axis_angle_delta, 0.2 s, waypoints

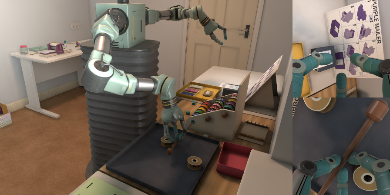R 414 -367 54, 29 -6 -95, -93 21 -30, 15, tips 0 -9 147, 15 11 147, -15 11 147. L 538 368 358, 68 18 -71, 68 18 71, 33, tips 0 25 146, 21 -12 147, -22 -12 147. Base. Camera 540 -1203 594, -28 88 -39, 95 31 1

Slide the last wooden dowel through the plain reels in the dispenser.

right position: -0.4 0.1 0.3; rotation: -0.23 -0.90 -0.38 2.6; gripper: 0.0; thumb: 0.0 1.7 -0.9; index: -0.3 -1.2 -0.3; middle: 0.3 -1.2 -0.4
left position: 0.0 0.0 0.0; thumb: 0.0 0.0 0.0; index: 0.0 0.0 0.0; middle: 0.1 0.0 0.0
base: 0.0 0.0 0.0
